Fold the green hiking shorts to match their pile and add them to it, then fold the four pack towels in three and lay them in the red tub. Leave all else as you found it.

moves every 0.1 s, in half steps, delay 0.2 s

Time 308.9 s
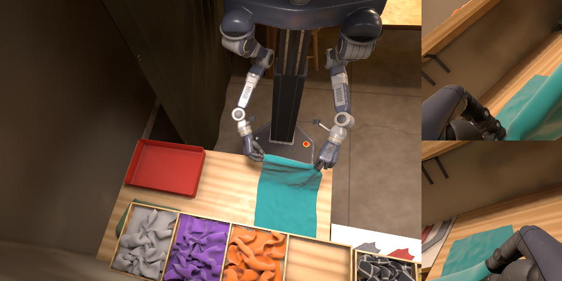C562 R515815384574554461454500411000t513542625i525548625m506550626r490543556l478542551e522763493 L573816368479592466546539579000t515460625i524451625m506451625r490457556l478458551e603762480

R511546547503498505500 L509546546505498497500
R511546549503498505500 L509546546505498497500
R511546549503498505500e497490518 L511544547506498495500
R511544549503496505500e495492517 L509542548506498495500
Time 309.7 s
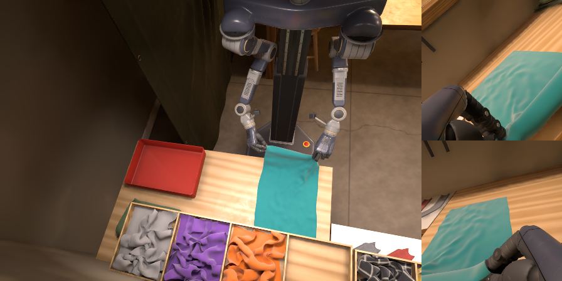C562 R520836406571561466457500410000t513542625i525548625m506550626r490543556l478542551e524758499 L577836389485595474546530584000t515460625i524451625m506451625r490457556l478458551e606755489

R511532549e502492509 L510530545
R508524538501498502500e503494505 L508524538502500499500
R505516526e498496508 L507516527
R504508514e493498508 L502508513
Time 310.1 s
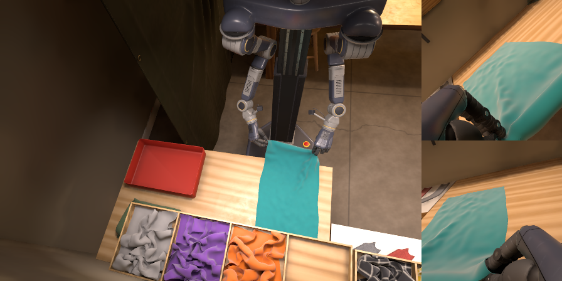C562 R522844418570564467458500409000t513542625i525548625m506550626r490543556l478542551e525757501 L580844400487596476545527585000t515459625i524451625m506451625r490457556l478458551e600753492

R503504505 L501502504502498501500
hold
R498500499499500502500
hold
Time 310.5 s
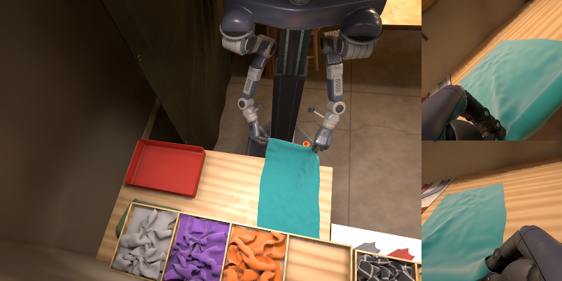C562 R523846420570564468458500409000t513542625i525548625m506550626r490543556l478542551e524757502 L580845403487596477544526586000t515459625i524451625m506451625r490457556l478458551e599752492

hold
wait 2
R501500498 L501502498
hold
L501502498
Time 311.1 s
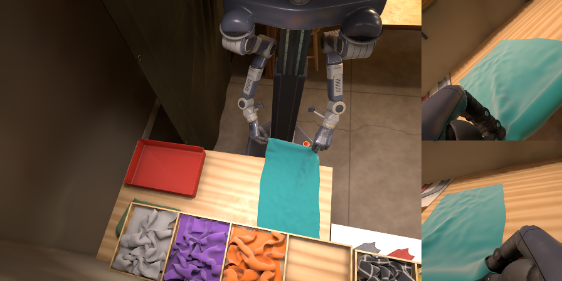C562 R523846420569565468458500409000t513542625i525548625m506550626r490543556l478542551e524757502 L580845402487597477545526586000t515459625i524451625m506451625r490457556l478458551e599752492

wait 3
Rt507542477i493482491m497480487r500500501 Lt506460477i494518491m498517489r500501501l500500501
Rt504518491i498499498m499497495r500499504l501498502 Lt503482491i498501498m500501496r500502503l501501503
Rt502488499i500518501m500515499r500498508l500499504 Lt501511499i500482501m500481500r500501505l501502507
Rt502476500i501526502m500524500r500499506l500498505 Lt500522500i501479501m500480500r500501505l500501505
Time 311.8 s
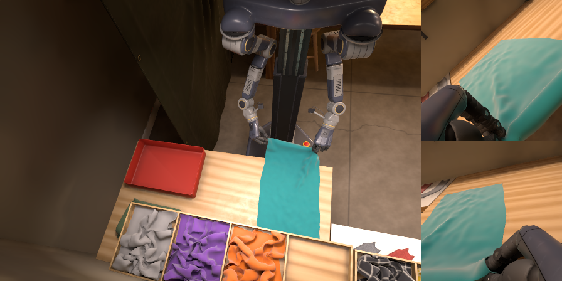C562 R523846420569565468458500409000t513542625i524549625m506551626r490542557l478541552e524757502 L580846402487597477544526586000t515459625i524450626m506450625r490458557l478459552e599753492

Rt501473500i499524500m500523500 Lt499526500i499480499m500476500l500501503
Rt500484500m500512500r500500502l500500502 Lt499515500m500488500r500500502l500500502
Rt500496500i499503499m500503500l501500502 Li500495499m500495500r500500502
Rm500499500r500500502 Lt500500501m500501501r500500502l500500502
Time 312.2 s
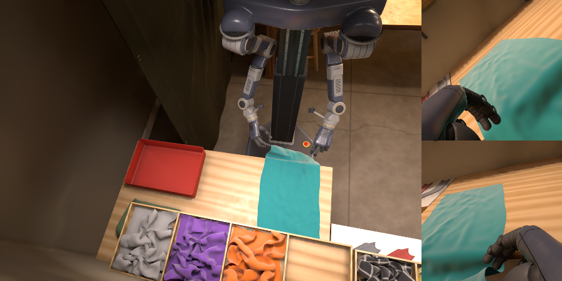C562 R523846420569565468458499409042t515519624i523575626m506576625r490541563l478539557e524757502 L580846402487597477544526586040t515481624i523427625m506425625r490459562l478461557e599753492

Rt500501500r500500502l500500502 Lr500500502
Ri500499500r500499501l500500502
Lr500501501
Lr500501501
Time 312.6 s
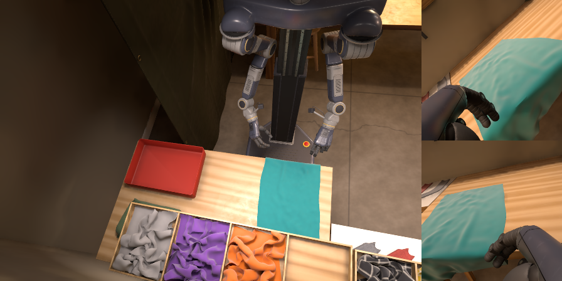C562 R523846420569565468458499409041t515519625i523575626m506575625r490541566l478539559e524757502 L580846402487597477544526586041t515481625i524425625m506426625r490459565l478461559e599753492

R496500501 L502500499
R489500503 L507502498
R484500506501502502500 L509502496502500499500r500500501
R479496507504504507500 L509498496506500495500
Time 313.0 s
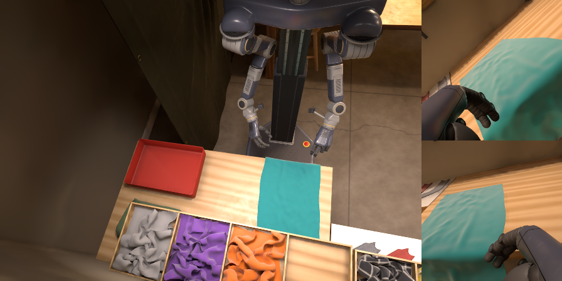C562 R522846420569565468458499409040t515519625i523574626m506575625r490540566l479539560e524757502 L581846402487597477544526586040t515481625i524425625m506426626r490460565l478461559e599753492

R477492508505504510500 L512494495508500494500
R476488505505504510500 L512488495510500495500
R476484503507506510500 L510480493509500496500
R476480503507506512500 L507472492507500496500
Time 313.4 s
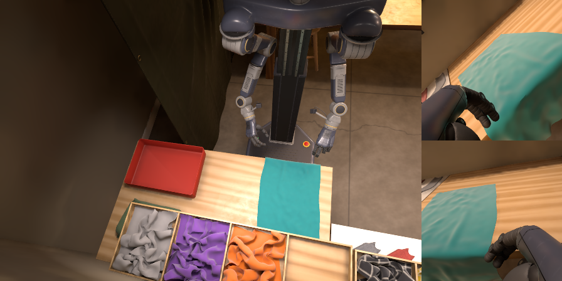C562 R517844422564570468456500410040t515519625i523574626m506575625r490540566l479539560e525755504 L584845401491598483545519587040t515481625i524425625m506426626r490460566l478461559e607752491

R477476500505504512500 L504470493507500496500
R480474498505504512500 L502470494507500496500
R484470497505506510500 L501472496507500496500
R487468494505506510500 L499472496505500497500
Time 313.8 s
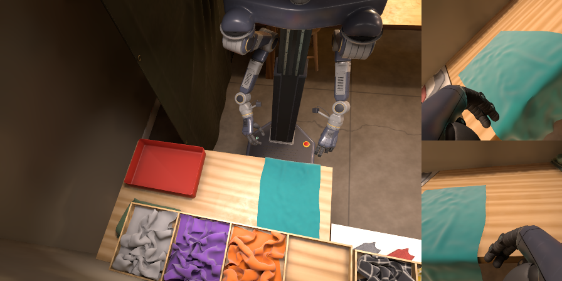C562 R511839422556577469452500412040t515519625i523574626m506575625r490540566l479539560e527750507 L585838400494599489546513588040t515481625i524425625m506426626r490460566l478461559e607751493

R492472493506504508500 L499476496504500499500
R496478493505502506500 L501482498502500499500
R498486493501502504500 L501490498502500499500
R499494498 L500496500
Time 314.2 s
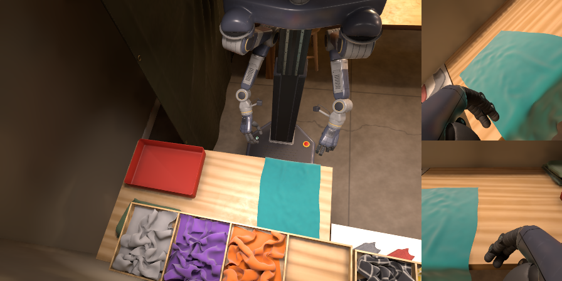C562 R509834421550582471449500414040t515519625i523574626m506575625r490540566l479539560e528747510 L585833399495600492546510588040t515481625i524425625m506426626r490460566l478461559e602751494

R500498500500500500500
hold
hold
hold
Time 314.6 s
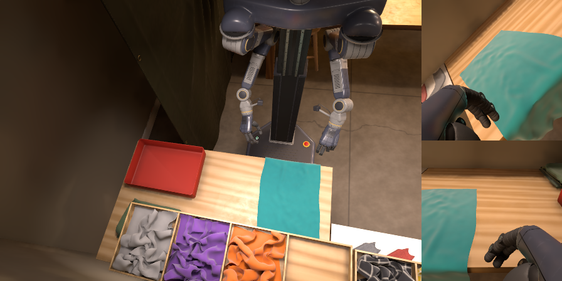C562 R509833420549582471449500414040t515519625i523574626m506575625r490540566l479539560e529746510 L585833399495600493546509588040t515481625i524425625m506426626r490460566l478461559e601751494

hold
hold
hold
hold
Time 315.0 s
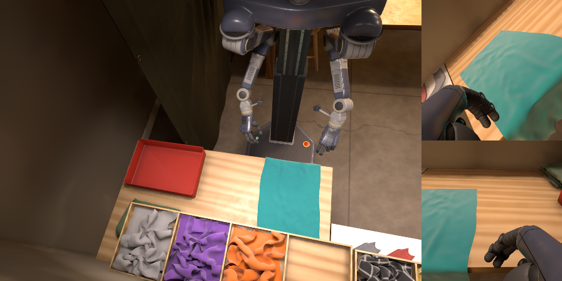C562 R509833420549582471449500414040t515519625i523574626m506575625r490540566l479539560e529746510 L585833399495600493546509588040t515481625i524425625m506426626r490460566l478461559e601751494

hold
Re490500507
Re477500514
Re477500514
